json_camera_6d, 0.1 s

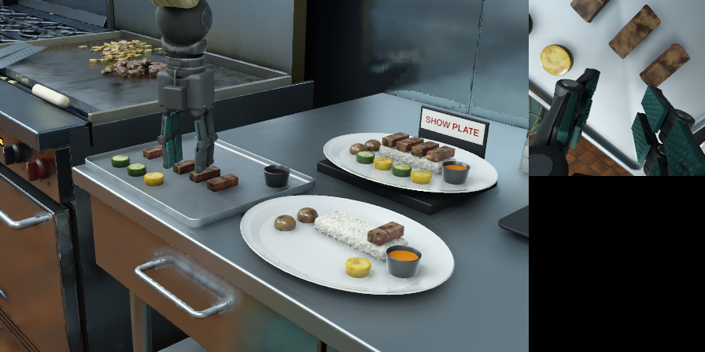R -128 -33 1138, -1 93 37, 94 14 -32, 45. Camera 458, 2 -93 -37
{"arm": {"position": [-0.128, -0.033, 1.138], "rotation": [0.345, -0.340, 0.875, 0.938, 0.137, -0.317], "gripper": 0.045}}

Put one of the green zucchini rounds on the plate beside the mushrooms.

{"arm": {"position": [-0.167, -0.046, 1.168], "rotation": [0.204, -0.358, 0.911, 0.979, 0.085, -0.185], "gripper": 0.045}}
